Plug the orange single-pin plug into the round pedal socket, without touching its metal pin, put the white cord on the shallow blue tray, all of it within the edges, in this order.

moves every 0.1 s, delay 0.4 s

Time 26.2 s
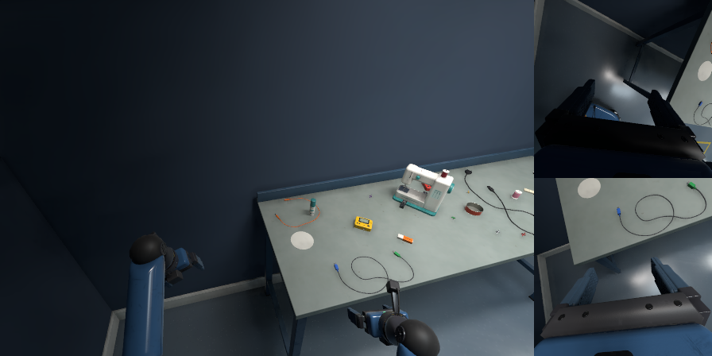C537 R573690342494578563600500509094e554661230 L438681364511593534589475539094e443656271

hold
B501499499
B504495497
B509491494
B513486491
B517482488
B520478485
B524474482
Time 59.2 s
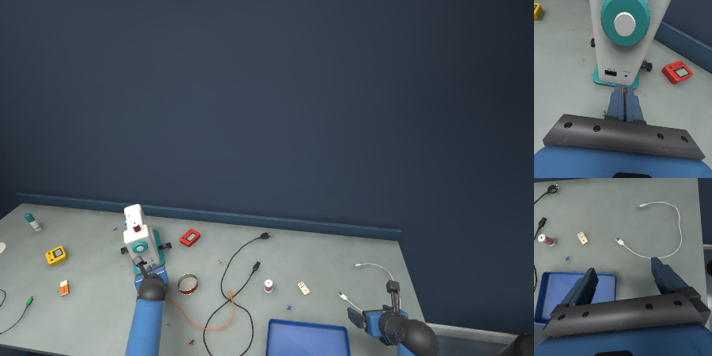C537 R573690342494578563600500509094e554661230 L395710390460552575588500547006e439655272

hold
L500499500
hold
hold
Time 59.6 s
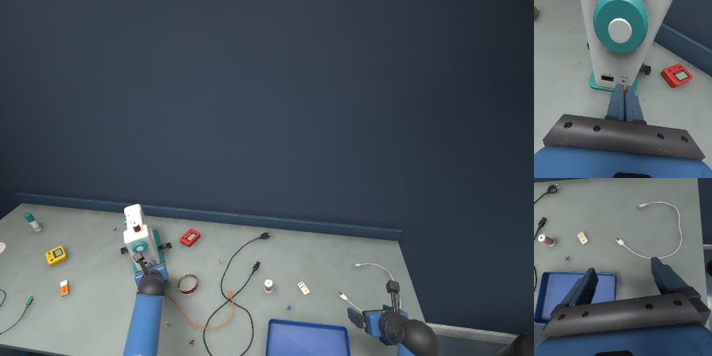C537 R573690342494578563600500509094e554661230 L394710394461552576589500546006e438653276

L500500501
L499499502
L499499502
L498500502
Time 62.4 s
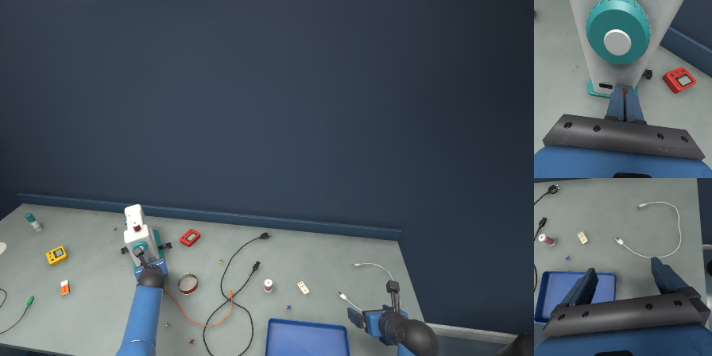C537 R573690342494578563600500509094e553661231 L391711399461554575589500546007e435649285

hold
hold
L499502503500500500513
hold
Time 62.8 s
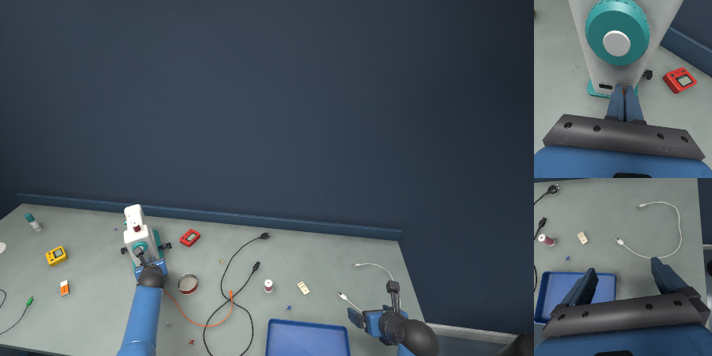C537 R573690342494578563600500509094e553661230 L391711398460554574588501547006e435650283

hold
hold
L499502502
hold
L501503501
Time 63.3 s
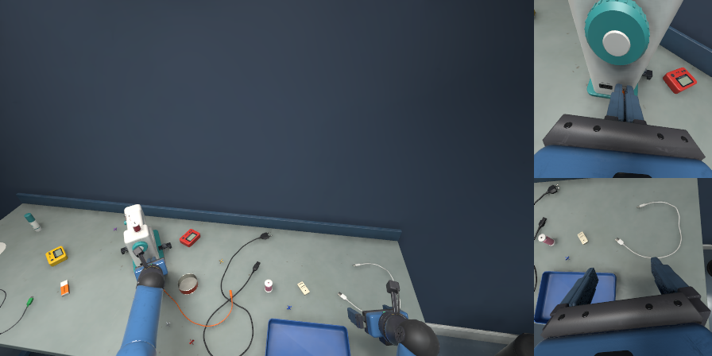C537 R573690342494578563600500509094e553661231 L391711398460554574588501547006e435650284

L503504496501500500500
L505505491502501500500
L505506489
L504506490
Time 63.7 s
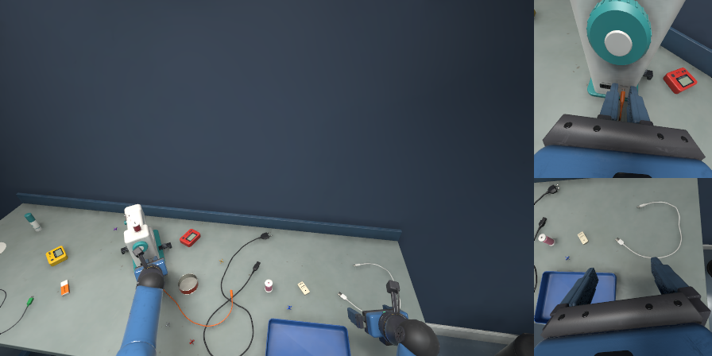C537 R573690342494578563600500509094e553661231 L391711398460554575588500547019e436650284

L504507492
L503508494
L501505497
hold
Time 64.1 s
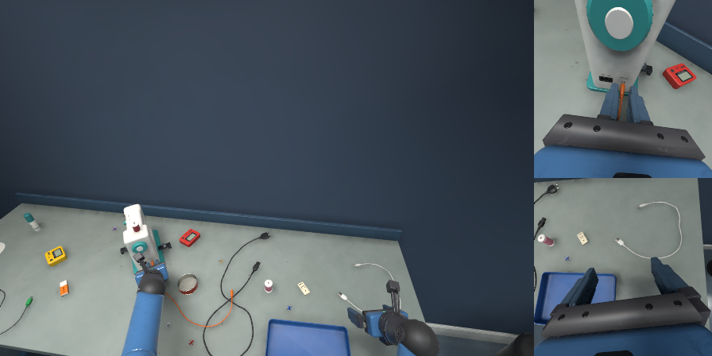C537 R573690341494578563600500509094e554661230 L393713395461552576589500546019e437652279

hold
hold
hold
L501498499500500500494
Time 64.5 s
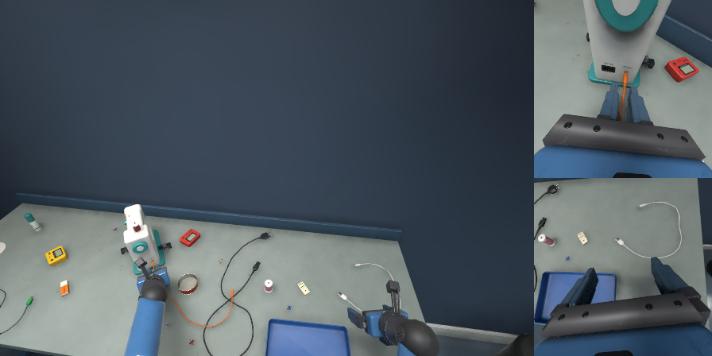C537 R573690342494578563600500509094e553661230 L394716393461552576589500546019e437653278

L501497498
hold
hold
L500500500500500500496
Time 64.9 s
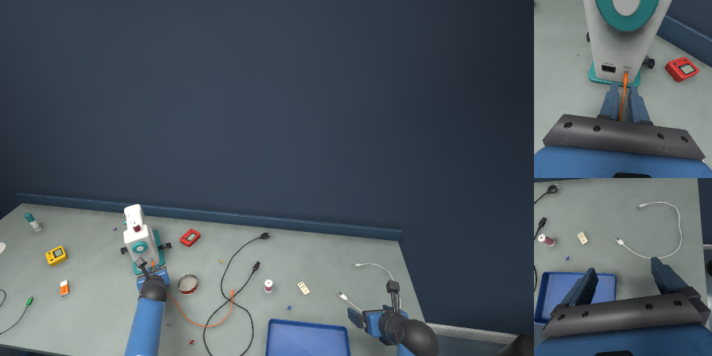C537 R573690342494578563600500509094e554661230 L394716393461552576589500546019e437653278

hold
L500499500500500500497
hold
L500500500500500500497
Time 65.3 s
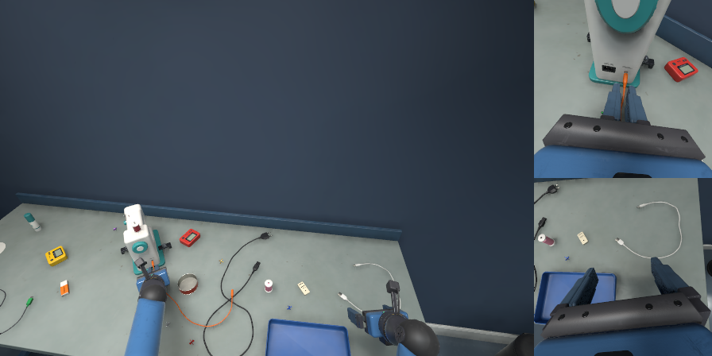C537 R573690342494578563600500509094e553661230 L395715392461552576589500546013e438653277

L500500500
hold
L500500500500500500504
hold
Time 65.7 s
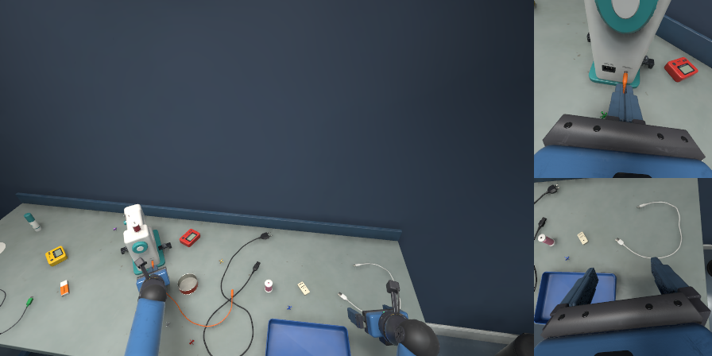C537 R573690342494578563600500509094e553661230 L395715392461552576589500546004e438653277

hold
hold
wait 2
L499499502
L498499504
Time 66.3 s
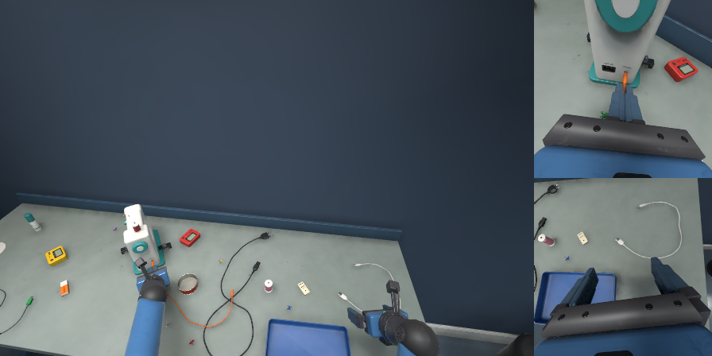C537 R573690342494578563600500509094e553661230 L395715392461552576589500546004e438653277

L497499506
L496499508
L495498510
L494498511
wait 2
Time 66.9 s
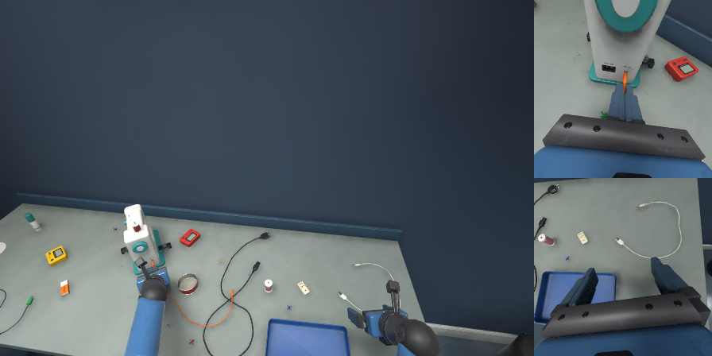C537 R573690342494578563600500509094e553661231 L394715393461553576589500546004e437653278

hold
hold
hold
L497498504
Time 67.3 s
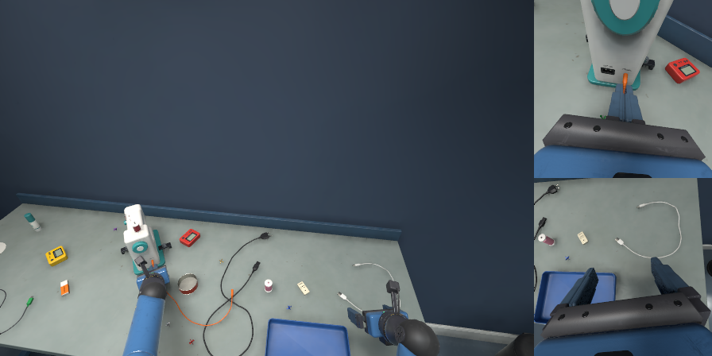C537 R573690342494578563600500509094e553661231 L394716394461553575589500546004e436652280

L499499502
L500499500
L501500499
hold
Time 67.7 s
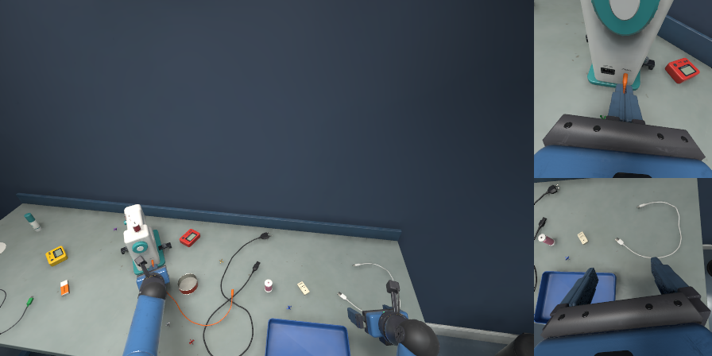C537 R573690342494578563600500509094e553661231 L394716394461553575589500546004e436652280

hold
L500500499500500500518
R502500501500500500487 L500500499500500500524
R512501506500501500500
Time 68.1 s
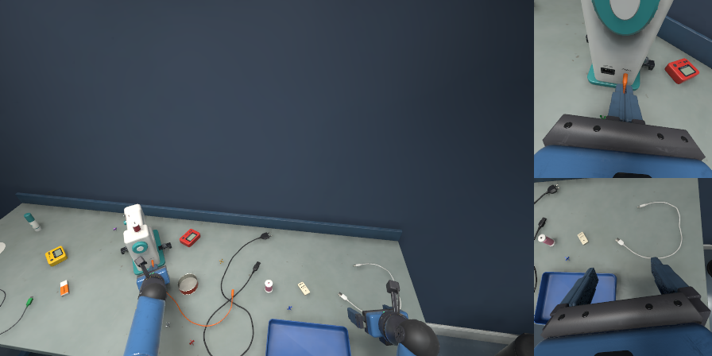C537 R573690341494578563600500509094e554661230 L394716393461552576589500546004e437652278

R524501511500501500465
R536502517500502500500
R544503521501503500461 L500498500
R547503522501503500500 L501494499
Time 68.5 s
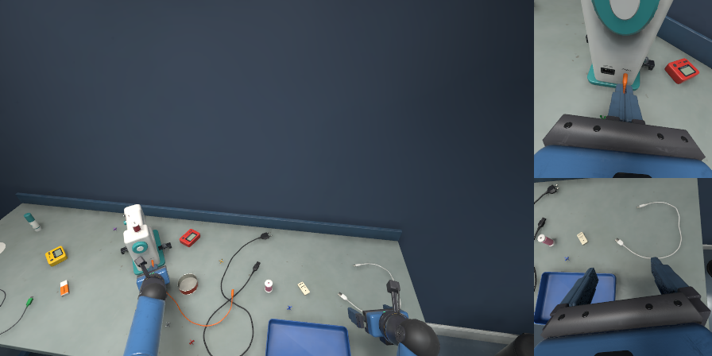C537 R574690342494578563600500509094e554661230 L394716393461552576589500546004e437652279

R547502522500503500487 L502488497
R546503522500503499500 L503481495
R545505522501503499500 L503476493500500500504
R541513521501503500500 L505474490499499499500
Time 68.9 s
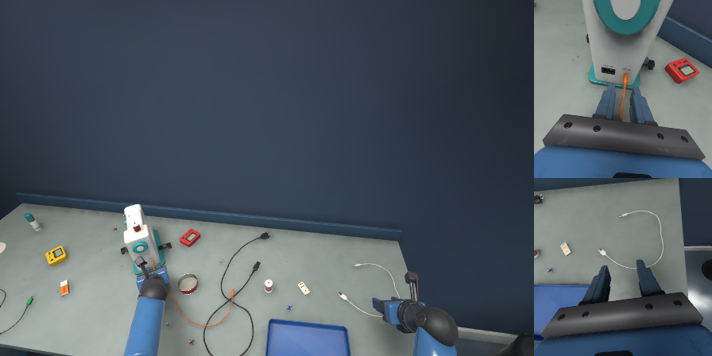C537 R588691349496577563600500506047e557661241 L394715393461552576589500546028e437652279

R535521520500503500500 L506472488498498499511
R521526515500503499500 L508468485496497498500
R507527509 L509464481495496497510
R499517504 L509462479495496497500
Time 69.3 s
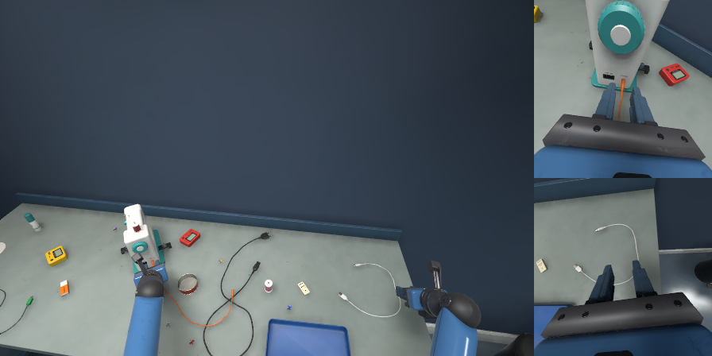C537 R609693359499577564600500502034e567659255 L395708391461553576589500546028e439655272

L508463479495496497504
R499500499 L508468482496497498500
L506476487496497499500
L503487493
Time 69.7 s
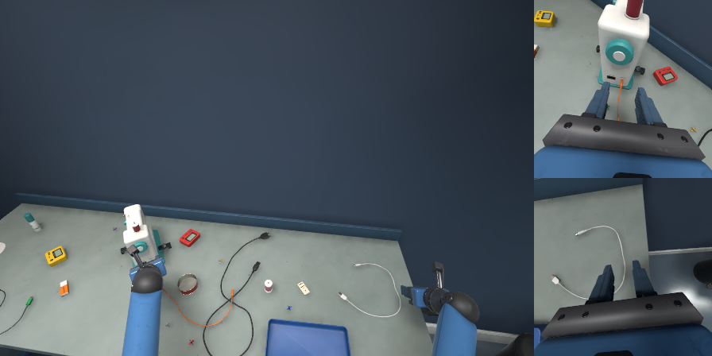C537 R618705366501577564600500498034e573656262 L399692383460559570586499550046e442658264

hold
hold
hold
L499499500
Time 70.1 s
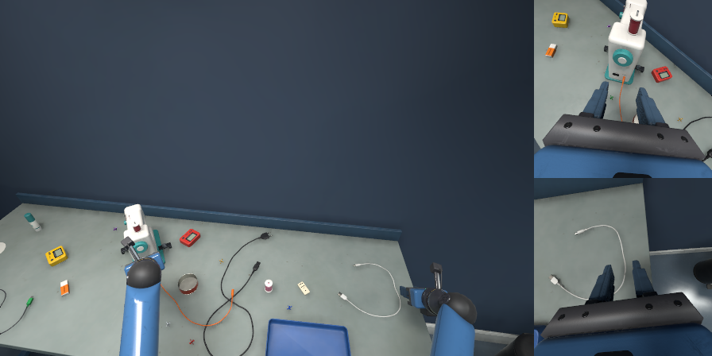C537 R618705367501577564600500498034e573656263 L403679376458564565584500554050e444659262

hold
hold
L499499500
hold
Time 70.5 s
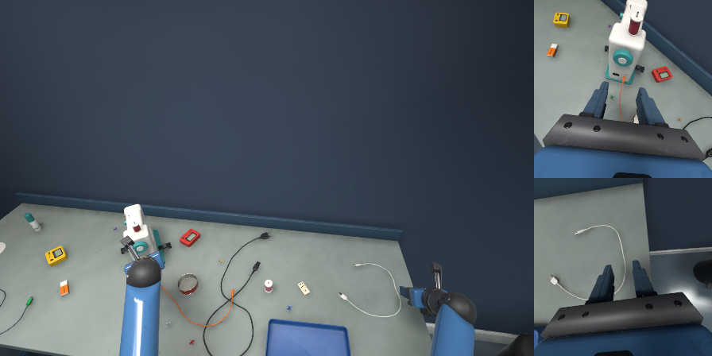C537 R618705366501577564600500498034e573656263 L403679376458564564584500554050e444659261

L500499500
hold
hold
R500511503500502500497
R499522506500505500500
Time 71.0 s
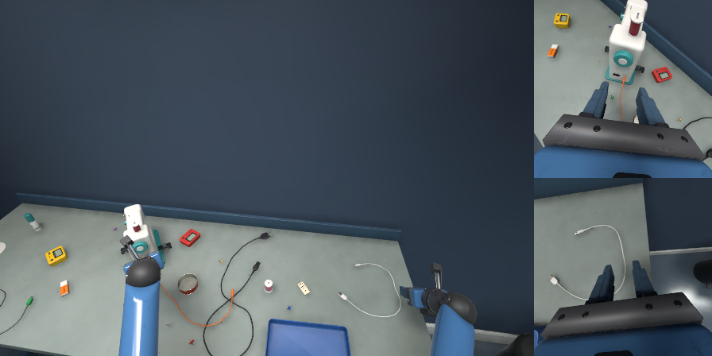C537 R618706366501577564600500498034e573656263 L402679376458564564584500554050e443659262

R499526507501506500500
R499525506501506500500
R499521504500505500500
R499516502500503500497
R500512501
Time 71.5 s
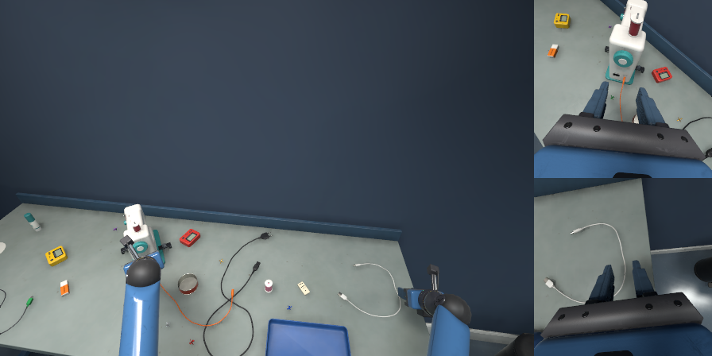C537 R618709367503577564600500496034e573656264 L402679376458564564584500554050e444659262

R500509500500500500497
R500505500
R500501500500500500497
hold
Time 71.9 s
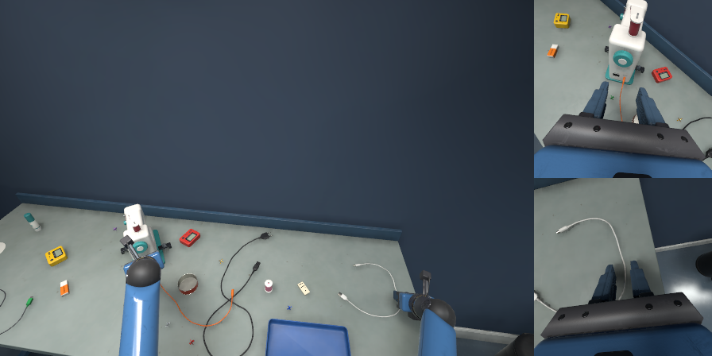C537 R618720370508576564599500488028e573655266 L402679376458564564584500554050e444659262

R500500499500500500497
hold
R500500499500500500497
hold
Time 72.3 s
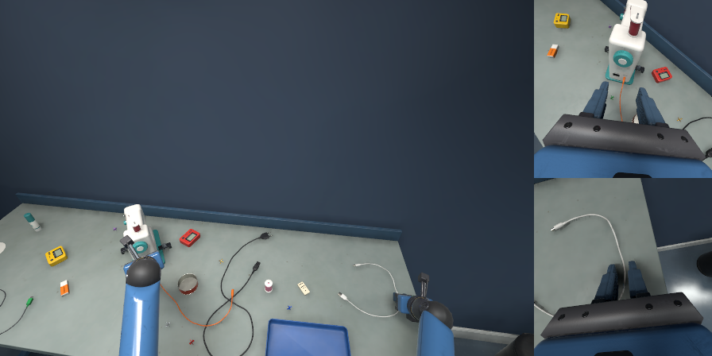C537 R618723370508576564599500488022e573655267 L402679376458564564584500554050e443659262

R500500500500500500497
hold
R500499500500500500497
hold
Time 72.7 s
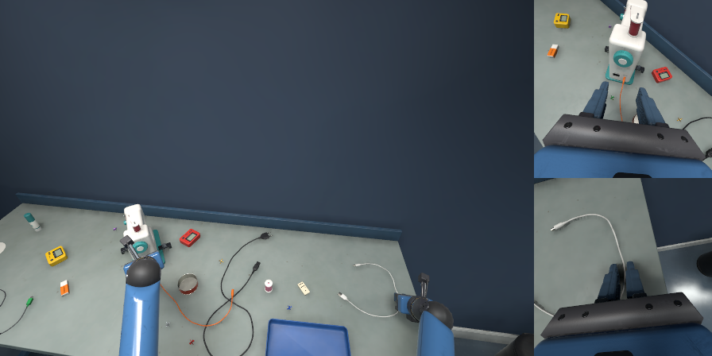C537 R618723370508576564599500488016e573655267 L402679376458564564584500554050e444659262

R500500500500500500497
hold
R500499500500500500497
hold
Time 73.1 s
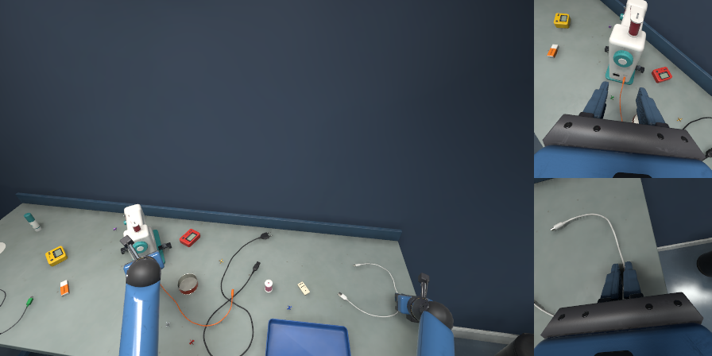C537 R618723370508576564599500488010e573655267 L402679376458564564584500554050e444659262

R500500500
hold
hold
R500491500500500500506
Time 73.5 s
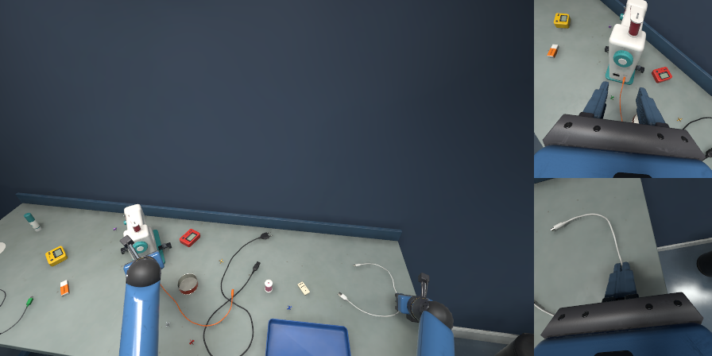C537 R618723370508576564599500488001e573655267 L402679376458564564584500554050e443659262

R500482500
R498474501
R495469503
R486468507500496499506 L500500500500500499500
R477468512500491500500
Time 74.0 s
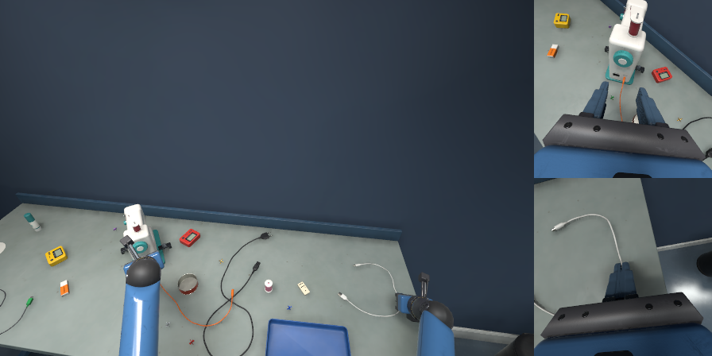C537 R618721370508576564599500488001e573655266 L402679376458564564584500554050e443659262

R471467516501489500500
R468467518501488500500
R466468519501488500500
R466468519501488501500
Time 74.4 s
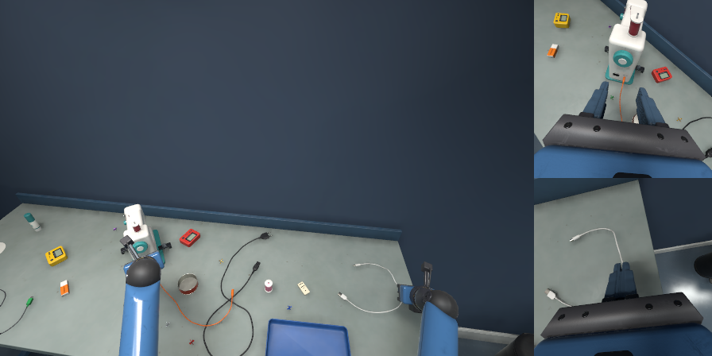C537 R615709372507576564599500490002e571656265 L402679376458564564584500554050e443659262

R468469516501487501500
R472471513501488500500
R476470511501491500500
R479469507501493501500
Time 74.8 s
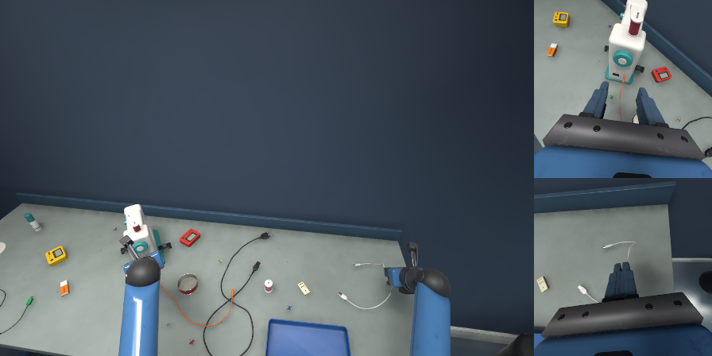C537 R601694379496576565600499507002e570655268 L402679376459564564584500554050e443659262

R482466504501494501500
R485465502501495500500
R488466500500496500500
R490467499500496501500
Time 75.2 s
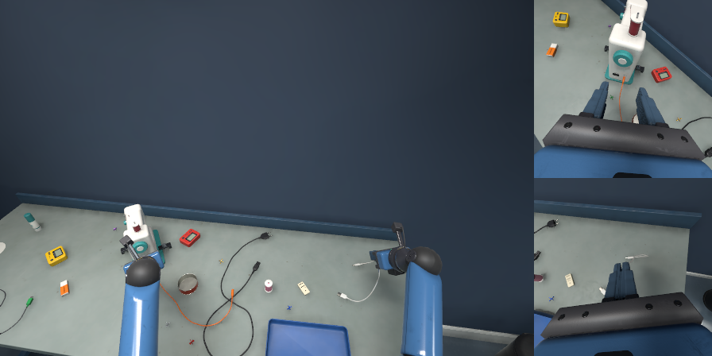C537 R588681385485575565597499524002e569653274 L402679376459564564584500554050e443659262

R491468498501496501500
R491470498501497500500
R492474498500497500500
R494480499
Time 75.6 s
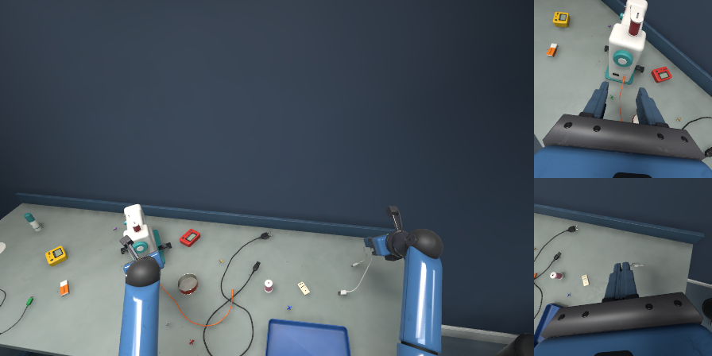C537 R581666386480574564595499531002e569651278 L402679376459564564584500554050e443659262

R496489500
R498497500500499500500
hold
hold
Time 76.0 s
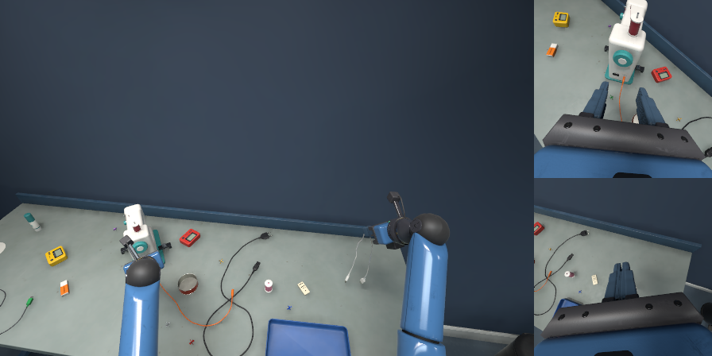C537 R577653385476573563593500536002e570649282 L402679376459564564584500554050e443659262

hold
hold
hold
hold
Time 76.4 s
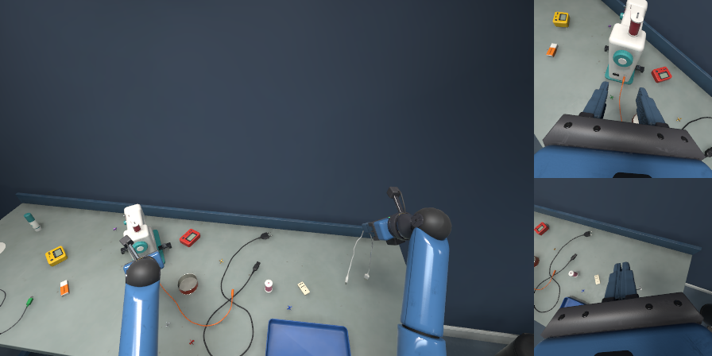C537 R576650385475573563593500537002e570648283 L402679376459564564584500554050e443659262

hold
hold
hold
hold
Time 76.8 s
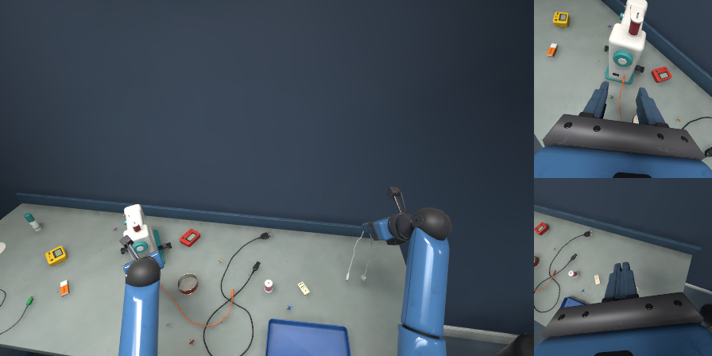C537 R576650385475573563593500537002e570648283 L402679376459564564584500554050e443659262

hold
hold
hold
hold
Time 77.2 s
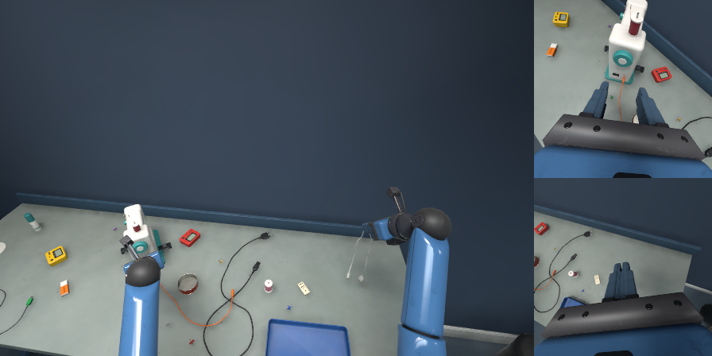C537 R576650385475573563593500537002e570648283 L402679376459564564584500554050e443659262

hold
hold
hold
hold
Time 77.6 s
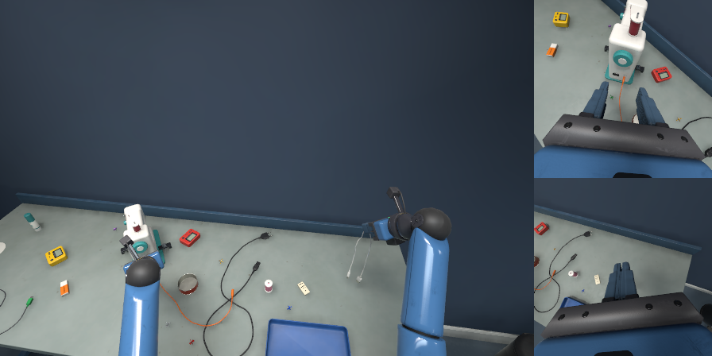C537 R576650385475573563593500537002e570648283 L402679376459564564584500554050e443659262

hold
hold
hold
hold
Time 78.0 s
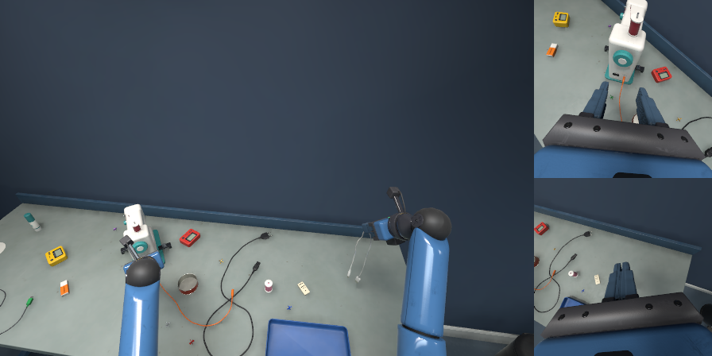C537 R576650385475573563593500537002e570648283 L402679376459564564584500554050e443659262

hold
hold
hold
R497499496500498500500
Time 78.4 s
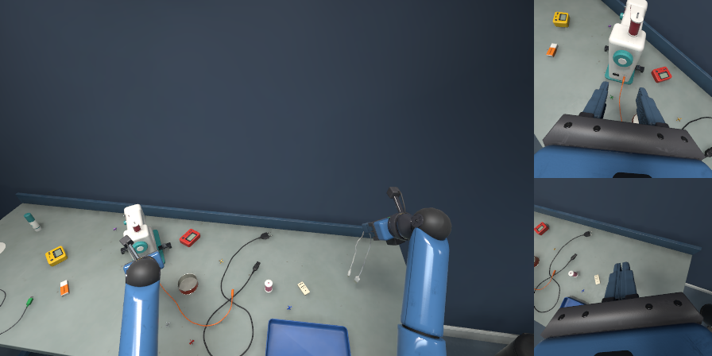C537 R576650385475573563593500537002e570648283 L402679376459564564584500554050e443659262

R492499493500496500500
R488500490500495500500
R484500487500494500500
R480499483500494501500
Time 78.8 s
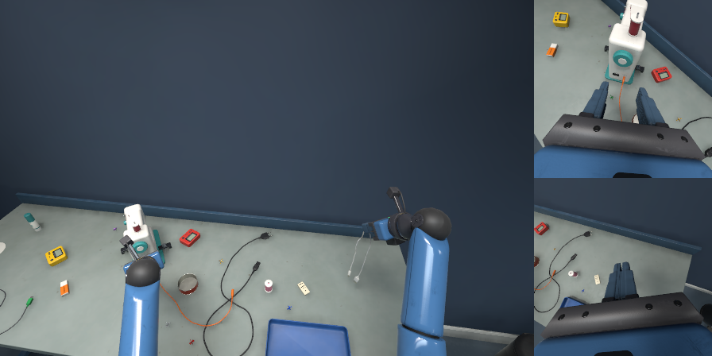C537 R576650385475573563593500537002e570648283 L402679376459564564584500554050e443659262

R476500479500495501500
R472500476500495500500
R468500473500495500500
R464500470500495500500
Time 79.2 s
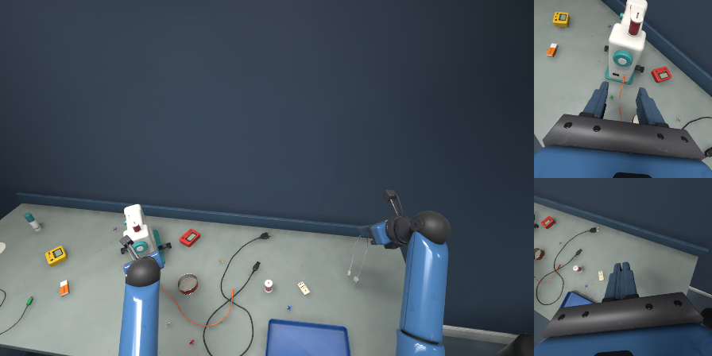C537 R571650381471573561590499544002e569650280 L402679376459564564584500554050e443659262

R461500467500494500500
R460499466499494500500
R460500465499495501500
R460500465500494501500
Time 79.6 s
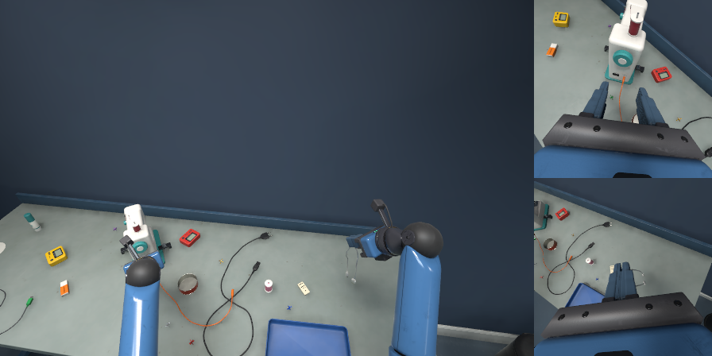C537 R559650370466573559586500550002e564654273 L402679376459564564584500554050e443659262

R460500466500494501500
R463500469500495500500
R467500472500495500500
R471500475500494501500
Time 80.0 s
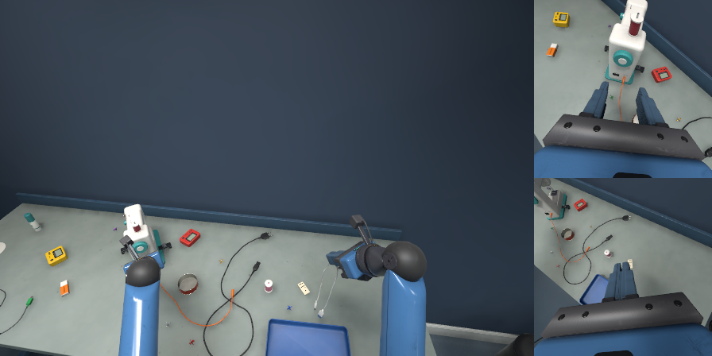C537 R542650355462573556582500557002e558658261 L402679376459564564584500554050e443659262

R475499479500494501500
R479499482499495500500 L500499500
R483501485499495500500
R487506489500494500500
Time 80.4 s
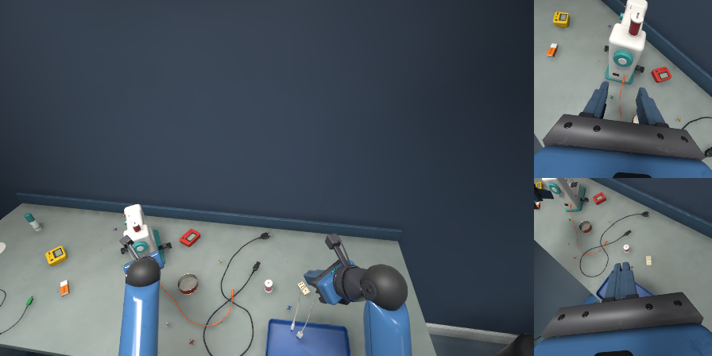C537 R526650341457573553578499563002e555660251 L402679376459564564584500554050e444659262

R492513492500495500500
R502525495500497500500
R513535497
R526532498499500500500
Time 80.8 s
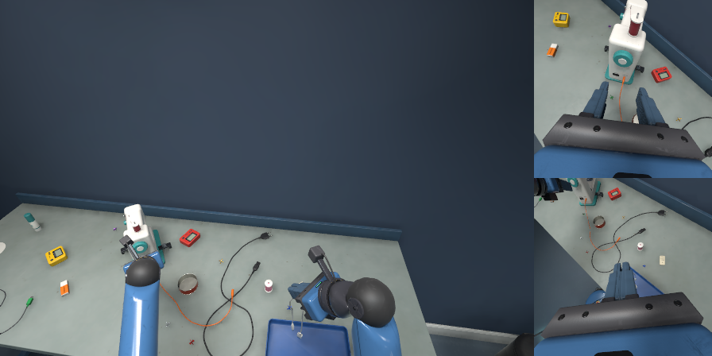C537 R516650333453573549572500569002e554661246 L402679376459564564584500554050e443659262

R535523497
R540516497 L500500500
R543513497
R544514496500500499500
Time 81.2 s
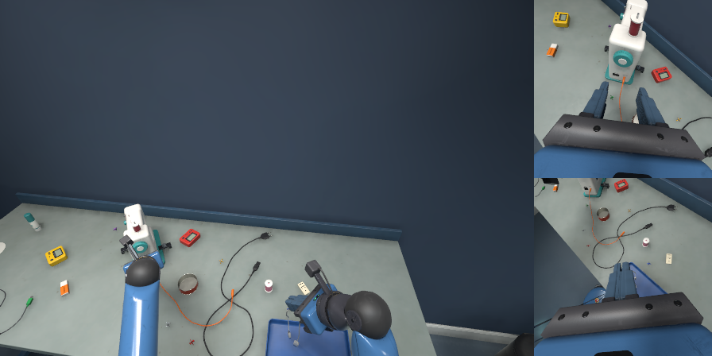C537 R517661331450573546568500573002e556661237 L402679376459565564584500554050e444659262

R542517496
R541521497
R540524497499500499500
R537527497
